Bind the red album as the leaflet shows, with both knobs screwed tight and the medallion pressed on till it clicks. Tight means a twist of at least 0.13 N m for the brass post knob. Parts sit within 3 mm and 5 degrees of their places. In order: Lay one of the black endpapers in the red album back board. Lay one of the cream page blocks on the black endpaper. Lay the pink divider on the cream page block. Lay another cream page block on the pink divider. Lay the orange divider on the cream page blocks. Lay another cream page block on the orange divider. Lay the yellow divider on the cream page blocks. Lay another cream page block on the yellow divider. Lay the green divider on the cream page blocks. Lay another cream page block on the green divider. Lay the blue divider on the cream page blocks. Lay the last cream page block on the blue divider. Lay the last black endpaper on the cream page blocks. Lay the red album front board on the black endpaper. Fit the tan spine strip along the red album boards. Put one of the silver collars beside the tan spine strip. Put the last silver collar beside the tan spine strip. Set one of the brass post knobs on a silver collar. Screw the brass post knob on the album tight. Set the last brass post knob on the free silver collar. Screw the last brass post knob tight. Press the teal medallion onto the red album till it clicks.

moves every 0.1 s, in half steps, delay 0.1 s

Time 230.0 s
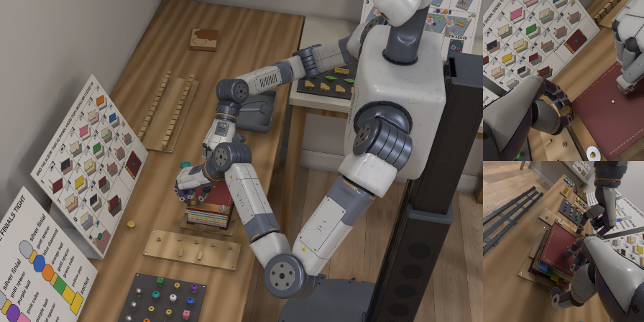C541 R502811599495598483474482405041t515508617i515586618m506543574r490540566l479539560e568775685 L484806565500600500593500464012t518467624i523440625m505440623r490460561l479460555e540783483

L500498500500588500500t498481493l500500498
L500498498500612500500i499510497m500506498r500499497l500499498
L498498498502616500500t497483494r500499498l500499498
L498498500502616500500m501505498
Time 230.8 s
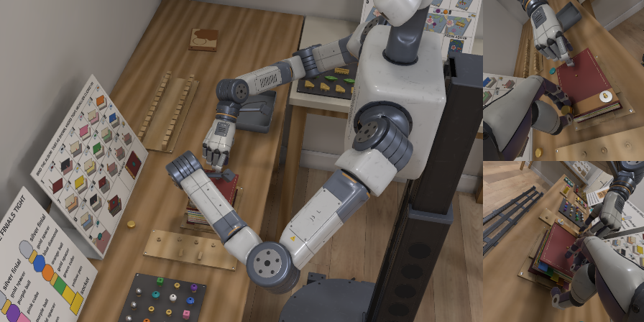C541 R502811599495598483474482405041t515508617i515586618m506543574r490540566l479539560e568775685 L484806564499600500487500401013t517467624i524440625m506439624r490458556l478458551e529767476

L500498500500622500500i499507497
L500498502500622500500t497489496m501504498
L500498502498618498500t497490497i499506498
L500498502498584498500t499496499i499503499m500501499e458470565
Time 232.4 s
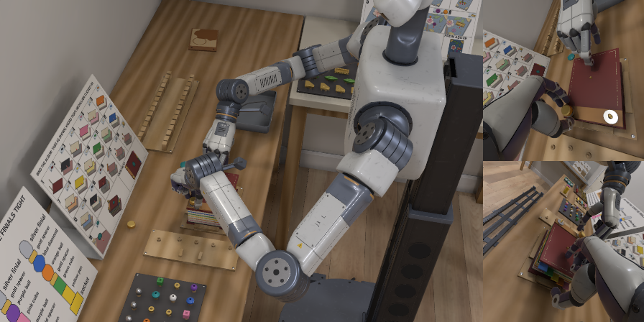C541 R502811599496598483474482405041t515508617i515586618m506543574r490540566l479539560e568775685 L484806564500600499548499412028t516475624i524432625m506431625r490460565l478460558e534769473

L500500502500382502500
L498500500500380502500
L500502502498380502500l500501501
L500502502498378500500
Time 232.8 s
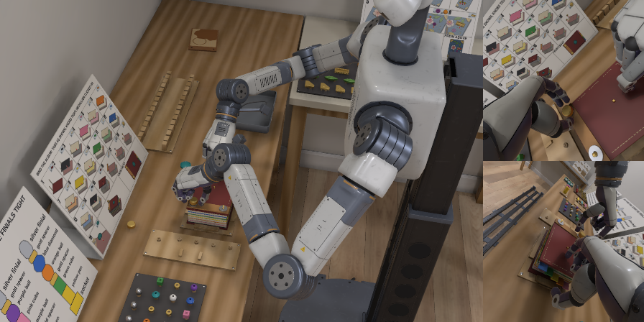C541 R502811599495598483474482405041t515508617i515586618m506543574r490540566l479539560e568775685 L484806564500600500596500471028t515475624i524432625m506431625r490460566l479460559e539781482

L502500502498380500500m500501500
L502500500498408500500t500496500i500504500m500505500
hold
L502502500496518500500i500504500m500505500e496492480
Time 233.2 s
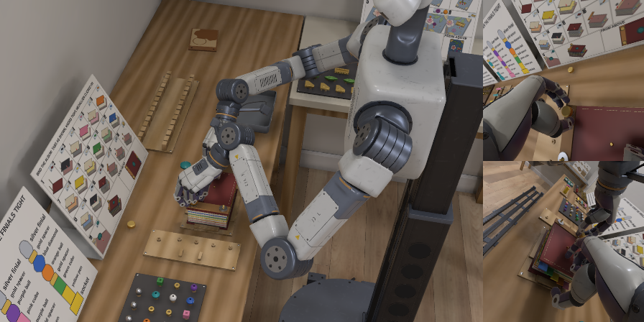C541 R502811599496598483474482405041t515508617i515586618m506543574r490540566l479539560e567775685 L484806565500600501592500539024t516473624i524434625m506434625r490460566l479461560e540791504

L500502500498572500500t499496500i500504500m500505500
L500502498498608500500t499502500i500504500
L502500498500618500500t500499500i499500500m500500499
L502500498500620500500t500490497i499503499m500503498r500500499l500500499
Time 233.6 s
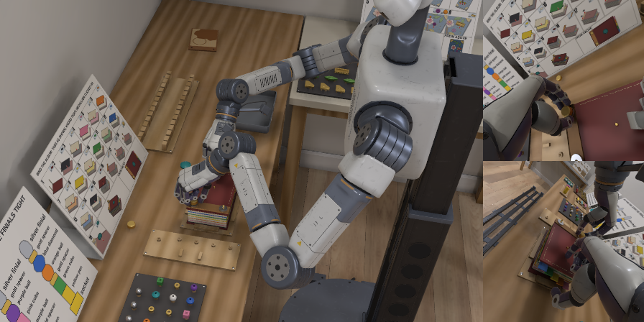C541 R502811599495598483474482405041t515508617i515586618m506543574r490540566l479539560e568775685 L484806564500600499598500482018t515472624i524438625m506439625r490460566l479461560e540785488

L502500500502620498500t502481494i499507497m500507496r500500497l501500497
L500500500502620498500t502478492i499510496m500509496
L500498500502618498500t500480493r500500497l501499497
L500498502502616500500t498480493i498510497m499510496r500500497l501499497
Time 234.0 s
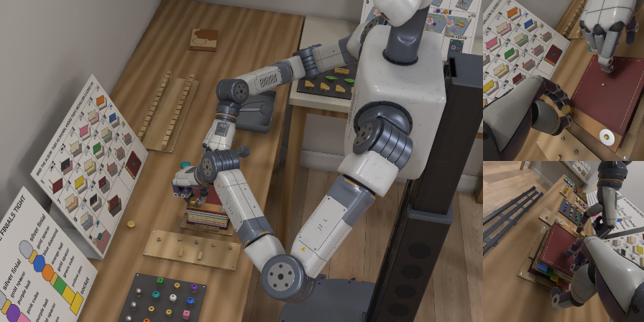C541 R502811599495598483474482405041t515508617i515586618m506543574r490540566l479539560e568775685 L484807564500600498565499424013t518467623i524439624m506440624r490460563l479461557e538775476

L500498502504616500500
L500498500504616498500r500500497l500500498
L500498500502616498500r500500497l500500498
L502498502500620500500
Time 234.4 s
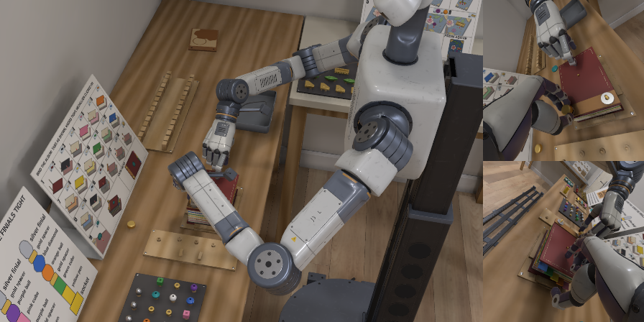C541 R502811599495598483474482405041t515508617i515586618m506543574r490540566l479539560e568775685 L484806564500600500493500400013t518467624i523438625m505441624r491460560l479460554e529767475

L502498502500622500500
L502498500500620500500t497480492i499511496r499499498l500499499
L502498500500620498500
L502498500500598498500t498489496i499506498m500505498r500500499
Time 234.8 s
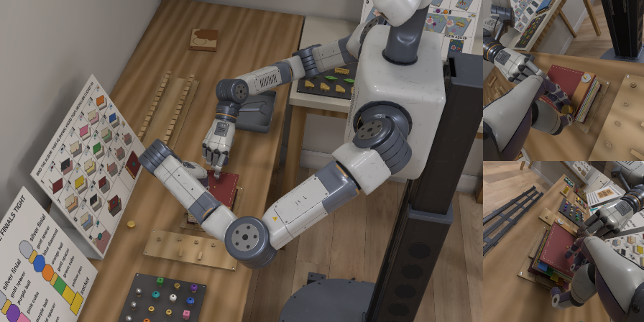C541 R502811599496598483474483405041t515508617i515586618m506543574r490540566l479539560e568775685 L484806564499600500423500436013t518467624i523438625m505441624r490459557l479460552e518763490

L500498500t500499500i499500500m500501500r501501501l500501501
L500498498500496502500t500502500i500498500m500498500
L500500498498438502500t499503500i500496500m500495500r500500501
L500500498500400500500t499504500i500496500m500495500
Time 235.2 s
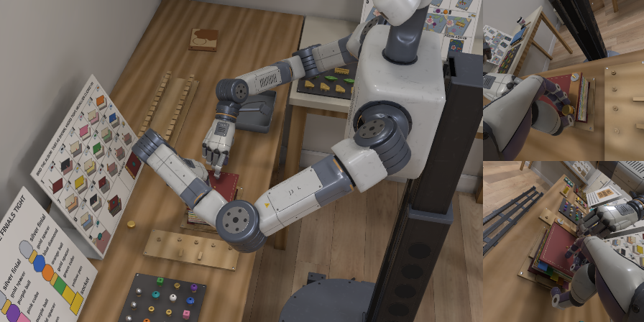C541 R502811599496598483474482405041t515508617i515586618m506543574r490540566l479539560e568775685 L484806565500600501410500456017t519470624i523436625m505439624r491460558l478460553e513761499

L500500498500384500500i500497500
L500500498500378500500t499502500m500497500r500500502l501500502e562518407
L500500500500378500500t498502500m501497500l501501504
L500500500502378502500i501499500m501497501r499499504
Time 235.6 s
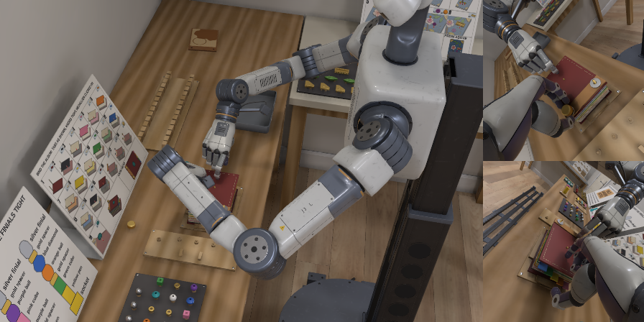C541 R502811599496598483474482405041t515508617i515586618m506543574r490540566l479539560e568775685 L484806564500600499465499406024t518473624i523433625m505435624r491460559l479460554e522765484

L502498502502382502500r499500504e559518447
L502498502502386502500t499501501r500500504l500500502e560542475
L500498502502386502500m500499500r500500502l500500502
L500500502502384502500r500500502
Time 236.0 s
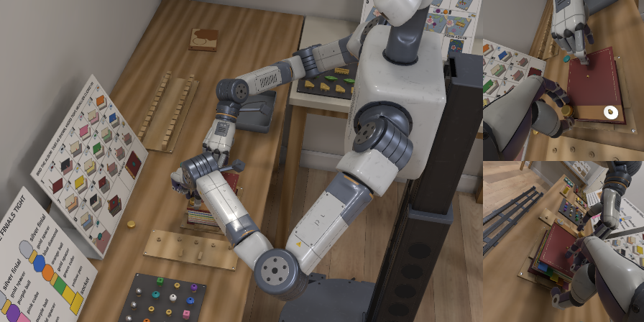C541 R502811599495598483474482405041t515508617i515586618m506543574r490540566l479539560e568775685 L484806564500600499540499408027t516475624i524432625m506432625r490460564l479461558e533769474

L498498502502380502500t499500500r500500502l500500501e534564547
L498498502502380502500l500500501
L500498502500380502500
L500498500498380502500
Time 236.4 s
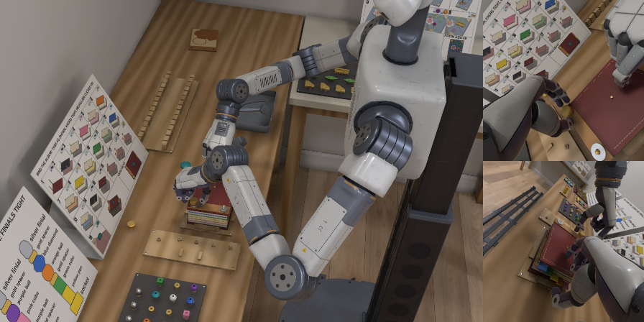C541 R502811599495598483474482405041t515508617i515586618m506543574r490540566l479539560e568775685 L484806564501600500593499464028t515475625i524432625m506432625r490460566l479461559e540781481

L500498502498378502500
L500498502498392502500t500494500i500504500m500504500
L500498502498436502500
L500500500498490502500t500494500i500504500m500504500e493500509
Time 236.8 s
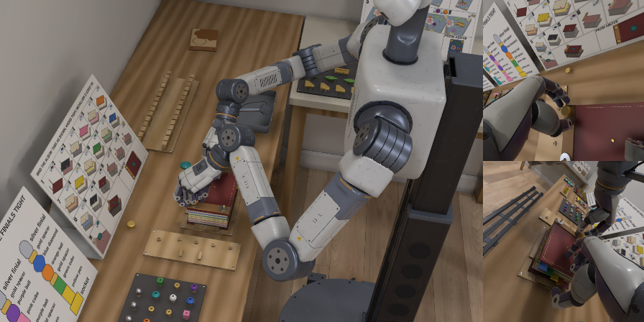C541 R502811599496598483474482405041t515508617i515586618m506543574r490540566l479539560e568775685 L484806565501600500593499536024t515472625i524434625m506433625r490460566l479461559e541791503

L498500498500550502500t500496499i500504500m500504500
L498500496500590500500t500497499i499500500m501500500
L500500496500610500500t501491497i499502499m500502499r500500498l500499499e502456384
L500498498500602500500t501482494i499505498m500506497r500500497l501500497
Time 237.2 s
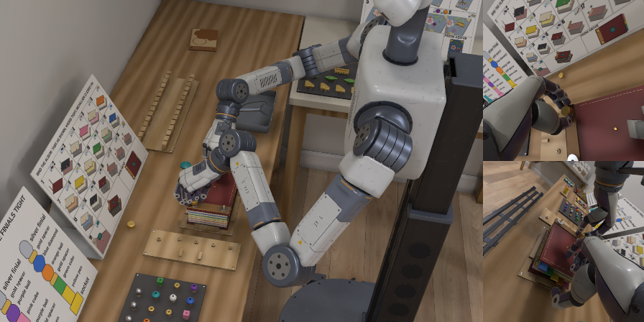C541 R502811599495598483474482405041t515508617i515586618m506543574r490540566l479539560e567775685 L484806565500600499600500501018t516470624i523437625m507437625r490460566l479461559e541789497

L498496498502564500500t501476491i499509497m499509496l501500497
L496496500502526500500i499509497r500500497l501500497
Lt498479492i499510497m500508497r500500497l501500497
Lr500500497
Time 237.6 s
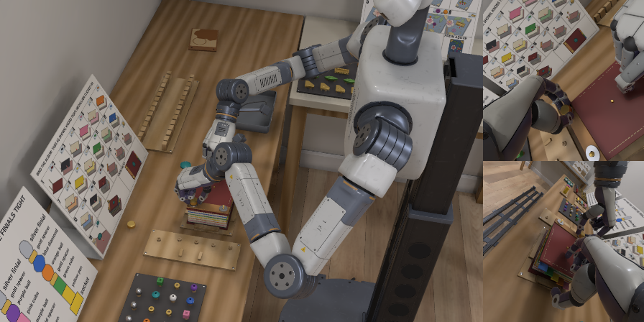C541 R502811599495598483474482405041t515508617i515586618m506543574r490540566l479539560e568775685 L484807565501600499593499464012t519466623i523438624m506439624r490460562l479461556e540783484

L496496500502502502500r500500497l500500498
L496498500502532502500t497479492i498509497r500500497l500500498
L498498500500576500500
L498498498500608500500
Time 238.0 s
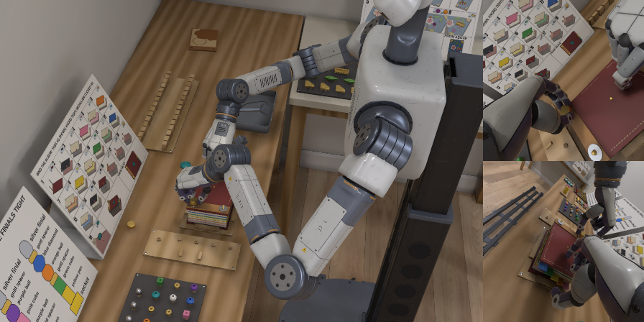C541 R502811599495598483474482405041t515508617i515586618m506543574r490540566l479539560e567775685 L484807565500600499584499445012t519466624i523439624m506439624r491460558l479461553e540780479

L496498498502616500500r499499498l500499499
L496498500502618500500
L496498500502616500500
L498498500502616498500
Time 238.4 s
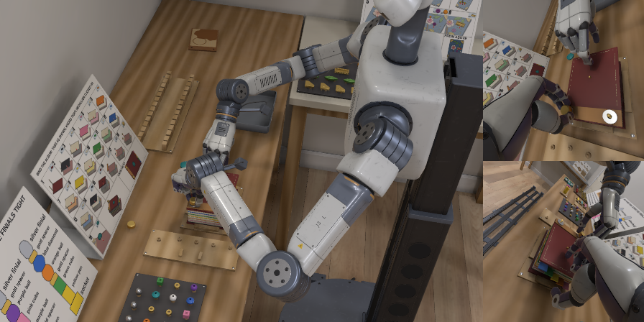C541 R502811599495598483474482405041t515508617i515586618m506543574r490540566l479539560e568775685 L484807564499600498530499405012t520466624i523439624m506439624r490459557l479460552e534770474

L498498502502618498500t495480492r500498499l500499499
L498498502502620498500
L498498502502624500500
L500498502502622500500
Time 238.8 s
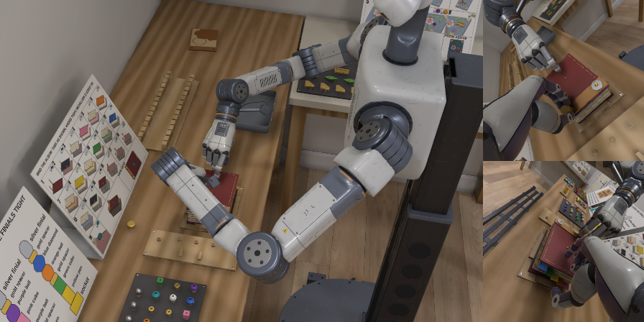C541 R502811599495598483474483405041t515508617i515586618m506543574r490540566l479539560e567775685 L484807564499600500454499411011t520465624i523439624m506439624r490458556l478459551e524766482

L500498504500624500500t493481492r500499500l500499500
L502496502498598498500t494491497i499505499m500503499e453468574
L502496500498550498500t498500500i500501500m500498501r500501500l500501500
L502496496500488500500t496503500i500499500m500494501r500501500l500501500
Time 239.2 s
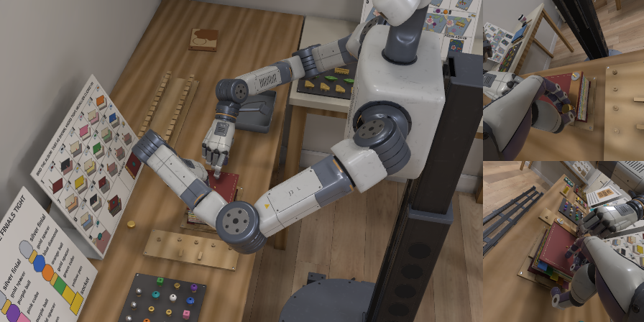C541 R502811599496598483474482405041t515508617i515586618m506543574r490540566l479539560e568775685 L484806565500600500407500462011t524465623i523437625m505441624r490457556l478458551e513761498

L502498498500434500500t497504500i500497499m501494500
L500500500500398500500t498504500i500496500m500495500
L500500500500382500500i500498500m500497500
L500500500500380500500t499502500e560516409
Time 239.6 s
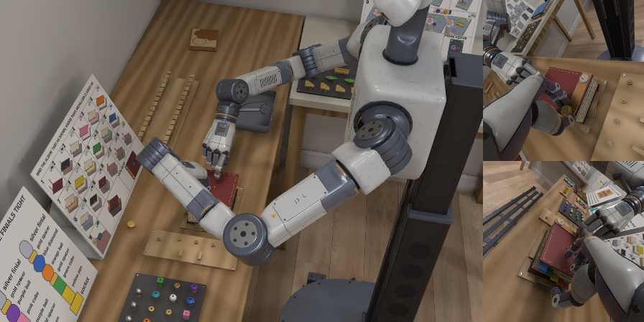C541 R502811599496598483474482405041t515508617i515586618m506543574r490540566l479539560e568775685 L484806564500600500433500426020t521470624i523434625m506434624r490458556l478459551e517763491

L502498500502380500500t497503500i500499500m500499500r500502503l501502502
L502500500502380500500t496503501m501499501r500501506l501501505
L502500500502382502500t496503501i501498501m501499501r500501505l501501504e562526453
L500500502502386502500t497502501m500499501r500500503e558542481
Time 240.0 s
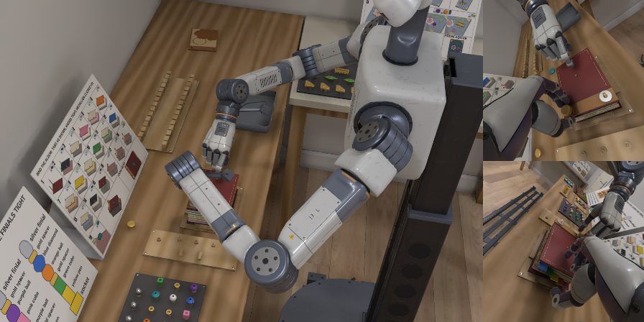C541 R502811599495598483474482405041t515508617i515586618m506543574r490540566l479539560e568775685 L484806564500600499506499400025t518473624i523433625m506433625r490460560l478461554e528765476

L500500502502386502500t498501500r500500502l500499503
L500498502502384502500r500500502l500500503
L500498502500382502500r500500502
L498500502500380500500r500500502l500500502
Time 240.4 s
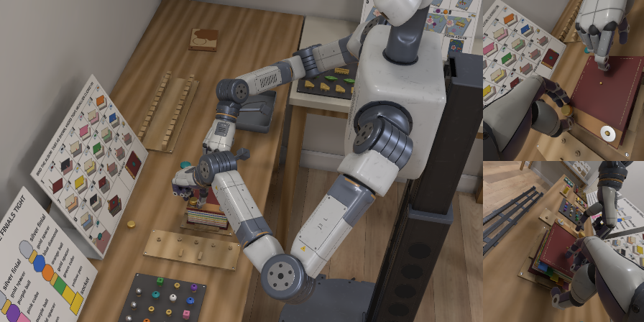C541 R502811599495598483474482405041t515508617i515586618m506543574r490540566l479539560e568775685 L484806564500600499573499432027t516474624i524432626m506432626r490460563l478460558e537773474

L498498502500380502500r500500502
L500498502500380502500r500500502l501500501
L500498502498378502500
L502500500498396500500
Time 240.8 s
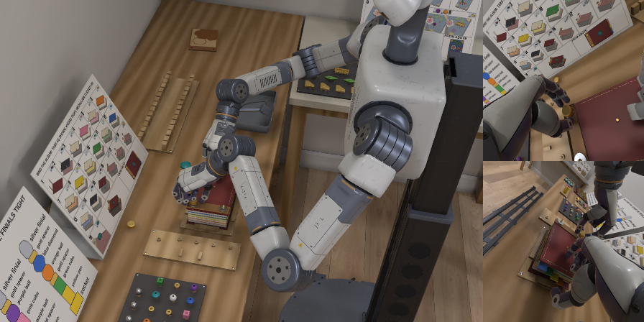C541 R502811599496598483474482405041t515508617i515586618m506543574r490540566l479539560e568775685 L484806564500600501600500505027t516474624i524432626m506432626r490460566l479460559e540786491

L502500502498436500500
hold
hold
Lt499495500i500506500m500505500
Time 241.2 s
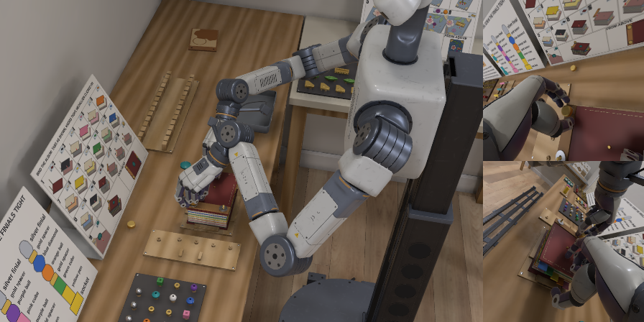C541 R502811599495598483474482405041t515508617i515586618m506543574r490540566l479539560e568775685 L484806565500600500591500542027t516474624i524432626m506432626r490460566l479460559e540791506

hold
Lt500495500i500507500m500506500
Lt500496500i500507500m500506500
Lt500501500i500507500m500506500
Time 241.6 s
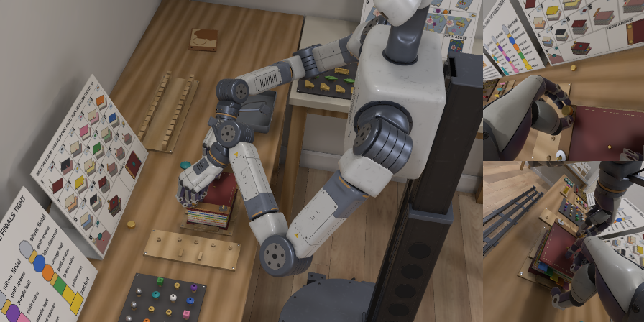C541 R502811599495598483474482405041t515508617i515586618m506543574r490540566l479539560e568775685 L484806565500600500591500542017t515470625i524438626m506438626r490460566l479460559e540791506

Lt500501500i499501499m500506500
Lt501491498i498506498m500503498
Lt502480494i498509496m500506496r500500497l500500498
Lt503476492i498512496m500508495
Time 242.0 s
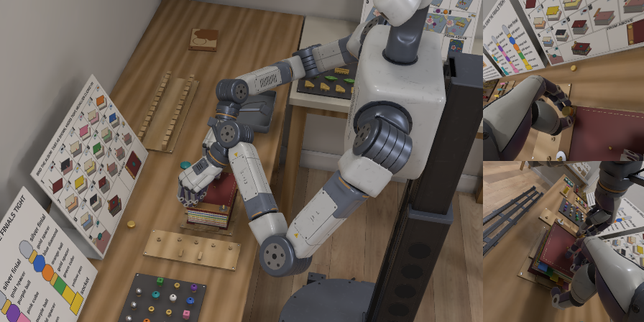C541 R502811599496598483474482405041t515508617i515586618m506543574r490540566l479539560e568775685 L484806564500600500591500542015t515470625i524440626m506441626r490460566l479460559e539791506

Lt502482494i498510496m500507496r500500497l500500497
L500500500500506500500i498511496r500500497
L500500500500522500500r500500497l501500498
L500498500500538500500t503482494m499508497r500500497l501499498
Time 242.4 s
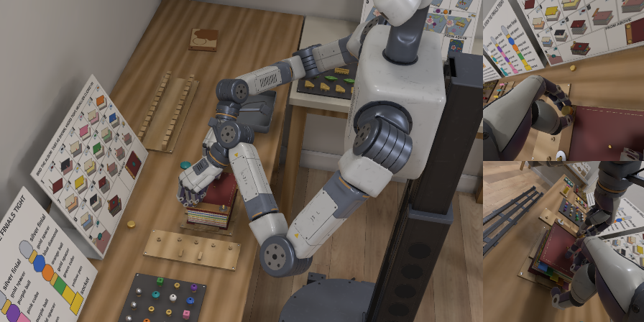C541 R502811599496598483474482405041t515508617i515586618m506543574r490540566l479539560e568775685 L484806565500600500592500539013t515468624i524440626m506441625r490460562l479460556e540791506

L500498500500546500500t502481494r500500497l500499498
L500498500500548500500l500500498e499482446
L500498500500548500500t500481493i497511496r500499497l500500498
L498498500500548500500t499479492i497513495m500508496l500499498
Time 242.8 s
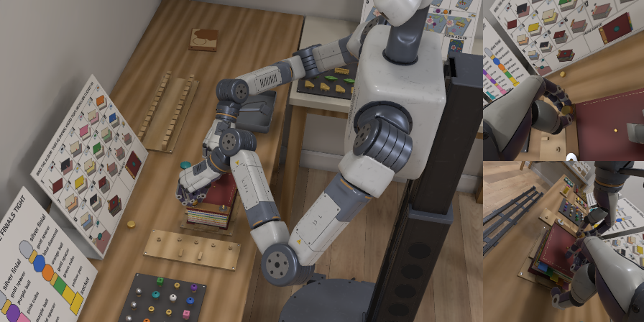C541 R502811599495598483474482405041t515508617i515586618m506543574r490540566l479539560e568775685 L484806564500600499599500510011t518468624i525440626m505442625r491460559l479460554e540789497

L498498500502548500500t498477491i497514495l500499498
L500498500502548500500t496477491r499499499
L500498500502548500500l500499499
L500498502500542500500t493478491r499499499
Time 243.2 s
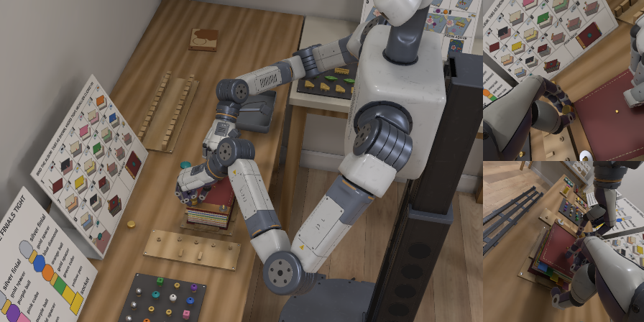C541 R502811599495598483474482405041t515508617i515586618m506543574r490540566l479539560e568775685 L484806564500600499598500478010t521467624i524440626m505444624r490459557l479459551e540785488

L500498502500526500500
Lt490478491m501503498r500498499
hold
Lt488478491i497516494r500499500
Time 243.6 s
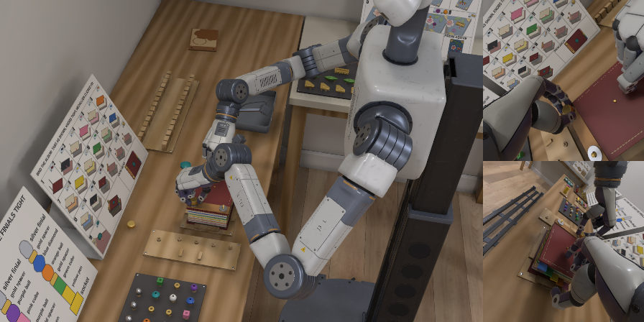C541 R502811599496598483474482405041t515508617i515586618m506543574r490540566l479539560e568775685 L484806564500600499593500464010t523467624i524439626m505445624r490457556l478458551e540782483

L500500500500500500500
Lt486478491
hold
L500500502
L500500500500500500500
hold
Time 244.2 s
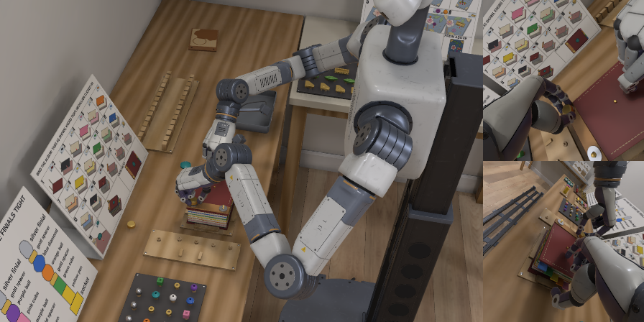C541 R502811599495598483474482405041t515508617i515586618m506543574r490540566l479539560e568775685 L484806564499600499594500465010t522467624i524439626m505445624r490457556l478458551e540782483

hold
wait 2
L500498502500506500500t494488496i499509497m500501499
L500498504500512498500t499499500i500501500m500501500
L500498504500514498500t500502500i500498500m500498500
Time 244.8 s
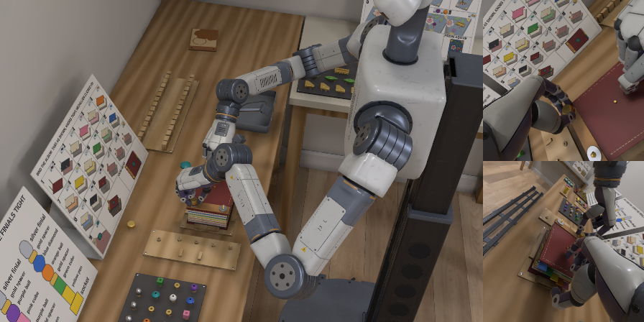C541 R502811599495598483474482405041t515508617i515586618m506543574r490540566l479539560e568775685 L484806564499600499594500465010t523467624i525439626m505445624r490457556l478458551e540782483

L502496504500514500500t499504500i499496500m500495500
L502488504t497509500i500490499m500487501r500501502l500501501
L502478504500508500500t495502500i499498499m501493501r500502504l501502502
L494470501500514500500t495505500i500494499m501489501r500501504l500501502
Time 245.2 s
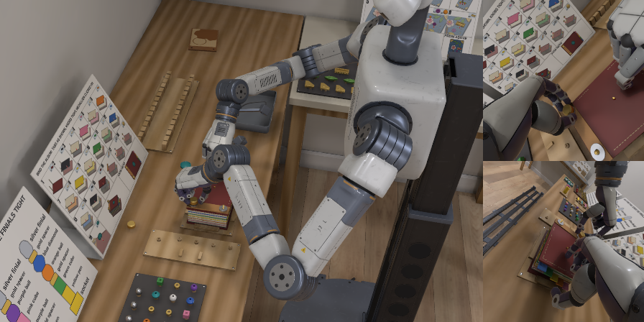C541 R502811599496598483474482405041t515508617i515586618m506543574r490540566l479539560e568775685 L484806564500600500591500458020t523472624i524434626m505439624r490457556l478458551e540781481

L486468497498526500500t495503500i499498500m501494501r500503504l501502505
L472478494498542500500r500502504
L461492491498556502500t497501500m500499500l500500503
L453500490498564502500r500500502l500500503
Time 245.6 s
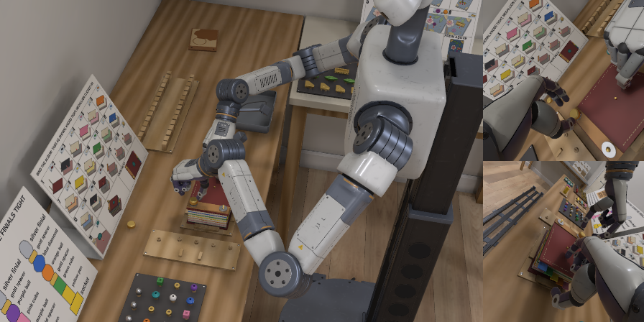C541 R502811599495598483474482405041t515508617i515586618m506543574r490540566l479539560e568775685 L481800564500600498582499443032t517476624i524429626m506430625r490460562l479461556e536776479

L451504490498566502500t499500500r500500502l500500502
L449504492500566502500r500500502
L449506492500564502500l501500501
L449504490500564502500r500499501
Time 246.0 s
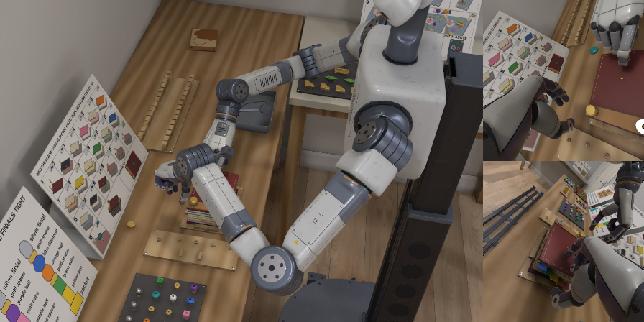C541 R502811599495598483474482405041t515508617i515586618m506543574r490540566l479539560e568775685 L472801562498600497551499414032t515477624i523429626m506430625r490461564l478461559e530769477

L453506490500566502500r500499501
L453504492500566502500
L453504492500566504500
L451504492500566504500
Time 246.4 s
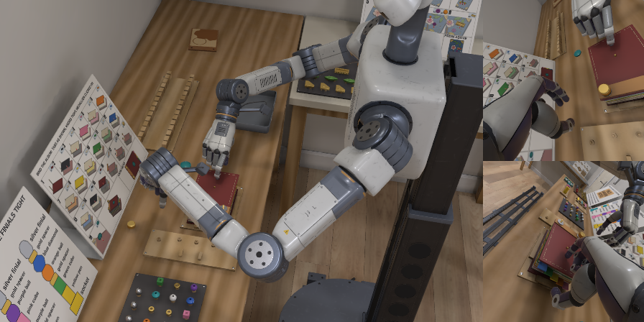C541 R502811599495598483474483405041t515508617i515586618m506543574r490540566l479539560e568775685 L462802560496600499509499400032t515477624i523429626m506430625r490460566l479461559e523765483

L451510492500562504500
L449524492498554502500
L449542490498544502500
L449558490500534502500
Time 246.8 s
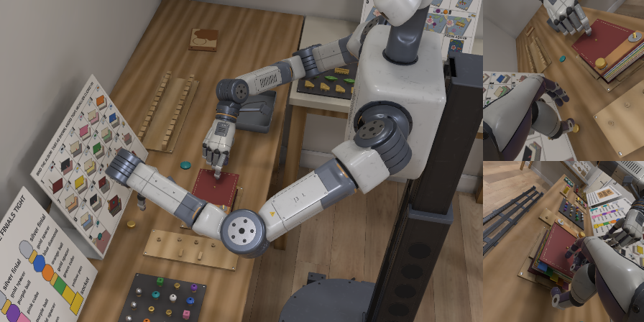C541 R502811599495598483474483405041t515508617i515586618m506543574r490540566l479539560e568775685 L453804559494600501469499405032t515477624i523429626m506430625r490460566l479461559e513760495

L451566490500524502500
L460558493500516502500
L470544493498510502500
L484524495498506502500
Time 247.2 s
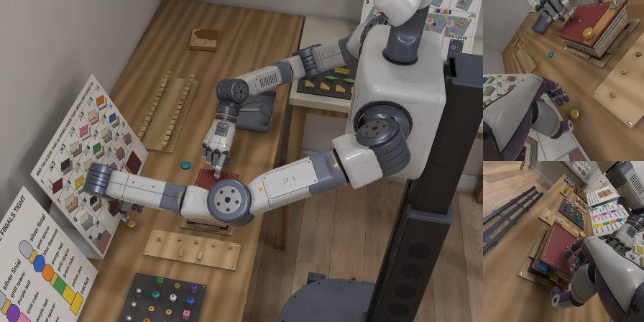C541 R502811599496598483474483405041t515508617i515586618m506543574r490540566l479539560e568775685 L443815557494600503452499412032t515477624i523429626m506430625r490460566l479461559e507754513

hold
hold
hold
hold
